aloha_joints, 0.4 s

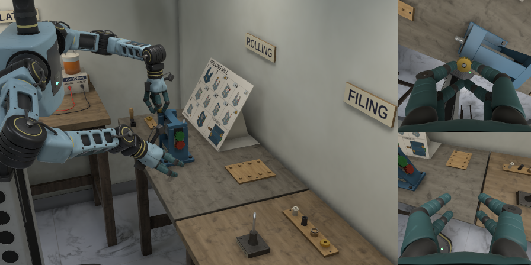R joints 25 82 -56 130 28 -28 135, 461 -218 977, 66 38 -64, 50 -87 0, 47, tips 19 -31 131, 19 32 131, -19 31 131, -19 -31 131. L joints 60 54 -68 112 -107 93 1, 438 211 984, 0 0 -100, 61 -79 0, 20, tips 19 17 131, 19 -19 131, -19 -5 127, -19 5 126. Torso joints 789. Base. Camera 386 -1447 1681, 12 89 -44, 99 -13 0
[1.046, 0.937, -1.186, 1.947, -1.871, 1.631, 0.023, 0.18, 0.019, 0.017, 0.131, 0.019, -0.019, 0.131, -0.019, -0.005, 0.127, -0.019, 0.005, 0.126, 0.428, 1.428, -0.985, 2.273, 0.486, -0.485, 2.355, 0.42, 0.019, -0.031, 0.131, 0.019, 0.032, 0.131, -0.019, 0.031, 0.131, -0.019, -0.031, 0.131, 0.789, 0.000, 0.000, 0.000]

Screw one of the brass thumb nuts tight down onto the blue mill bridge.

[1.058, 0.985, -1.204, 1.968, -1.851, 1.611, -0.408, 0.04, 0.018, -0.016, 0.110, 0.019, 0.029, 0.094, -0.019, 0.027, 0.099, -0.019, -0.028, 0.099, 0.428, 1.427, -0.984, 2.275, 0.483, -0.488, 2.358, 0.42, 0.019, -0.032, 0.131, 0.019, 0.032, 0.131, -0.019, 0.031, 0.131, -0.019, -0.031, 0.131, 0.789, 0.000, 0.000, 0.000]
